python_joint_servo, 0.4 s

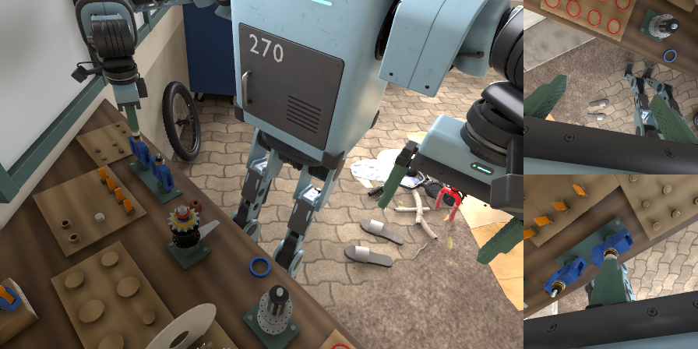R joints 61 64 -67 132 72 -93 92, 308 -276 970, 1 0 -100, -47 -88 0, 0. L joints -10 107 27 126 109 -88 42, 307 380 1149, 0 0 -100, 0 -100 0, 110. Torso joints 519. Base. Camera 626 336 1427, -60 -40 -69, -62 78 8
right.servo_j([1.070, 1.121, -1.165, 2.305, 1.265, -1.620, 1.614])
right.gripper.move(0.000)
left.servo_j([-0.173, 1.870, 0.471, 2.202, 1.898, -1.531, 0.739])
left.gripper.move(0.110)
torso.move(0.519)
base.move(0.000, 0.000, 0.000)

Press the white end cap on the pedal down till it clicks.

right.servo_j([1.050, 1.118, -1.176, 2.293, 1.239, -1.602, 1.607])
left.servo_j([-0.175, 1.873, 0.472, 2.201, 1.900, -1.529, 0.739])
